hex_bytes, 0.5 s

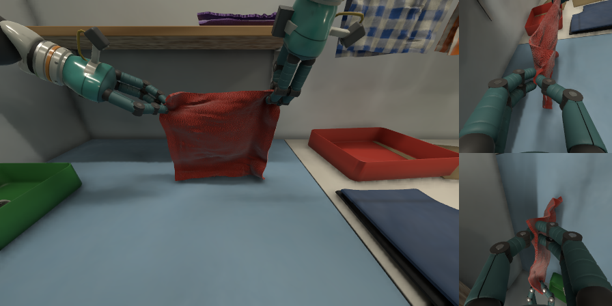R 95 47 334, -12 86 49, 1 50 -87, 0, tips 0 -7 147, 12 8 148, -12 6 147. L -153 72 346, 80 48 36, 21 34 -92, 0, tips 0 7 146, 12 -7 147, -12 -5 147. Base. Head 0 29. Camera 288, 0 48 88, 100 0 0

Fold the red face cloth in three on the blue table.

7FBAF48247547FE80EFF4800800800800800800800800800734A757E8800800800FFF800800800800800800800800800800800800800800
